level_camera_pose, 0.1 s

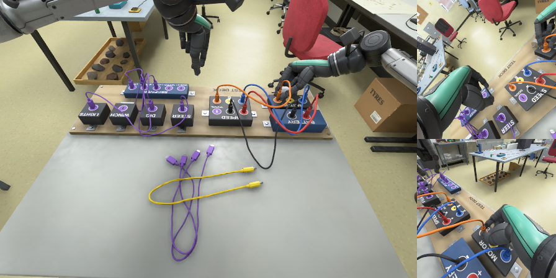R 216 343 458, -53 80 -27, -46 0 89, 0, tips 16 37 124, 16 57 127, 6 45 63, -10 43 56, -22 42 51. L -22 245 445, -1 100 1, -27 0 -96, 13, tips 15 -27 124, 15 -67 125, 6 -43 74, -10 -41 66, -21 -39 60. Base. Head 0 40. Camera 399, 0 77 64, 100 0 0
R554586365447580473454500589000t500500500i500500500m500500500r500500500l500500500 L494561361499600501473500404013t500500500i500500500m500500500r500500500l500500500 B500500500 E500500

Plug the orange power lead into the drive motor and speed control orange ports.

R554589364449581471452502588000t499525490i505472487l501500500 L495562361498600501473500404013i501500500m500499500 E501500
